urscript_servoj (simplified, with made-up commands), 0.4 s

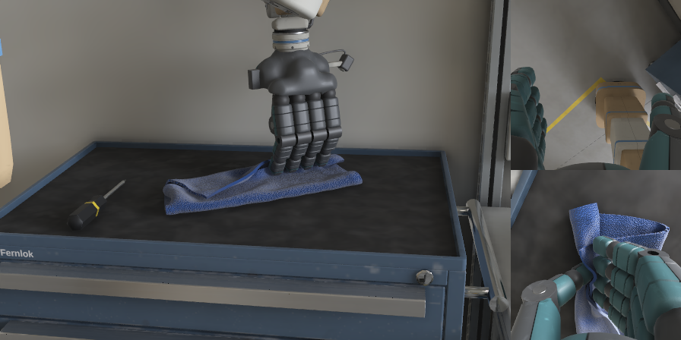R joints 10 64 52 62 -85 158, 347 -752 37, -6 0 -100, -98 16 6, 0, tips 0 -17 181, 43 7 184, 14 7 184, -14 7 184, -43 6 184. L joints 49 13 57 15 -105 97, 652 241 98, 0 0 -100, 0 -100 0, 156, tips 0 97 180, 43 -93 183, 14 -93 183, -14 -93 183, -43 -93 183. Torso joints 728. Camera -586 -41 407, 79 -53 -32, -56 -82 -3
right: servoj([0.1725, 1.1171, 0.9050, 1.0784, -1.4796, 2.7651])
right: rq_move(255)
right: set_thumb([0.000, -0.017, 0.181])
right: set_index([0.043, 0.007, 0.184])
right: set_middle([0.014, 0.007, 0.184])
right: set_ring([-0.014, 0.007, 0.184])
right: set_little([-0.043, 0.006, 0.184])
left: servoj([0.8566, 0.2274, 0.9975, 0.2613, -1.8264, 1.6955])
left: rq_move(0)
left: set_thumb([0.000, 0.097, 0.180])
left: set_index([0.043, -0.093, 0.183])
left: set_middle([0.014, -0.093, 0.183])
left: set_ring([-0.014, -0.093, 0.183])
left: set_little([-0.043, -0.093, 0.183])
set_torso([0.728])

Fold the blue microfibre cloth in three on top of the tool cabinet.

right: servoj([0.0246, 1.1696, 1.0561, 1.1770, -1.4344, 2.8151])
right: set_thumb([0.000, 0.014, 0.165])
right: set_index([0.043, -0.006, 0.178])
right: set_middle([0.014, -0.006, 0.178])
right: set_ring([-0.014, -0.006, 0.178])
right: set_little([-0.043, -0.006, 0.178])
left: servoj([0.8556, 0.2282, 0.9992, 0.2618, -1.8271, 1.6958])
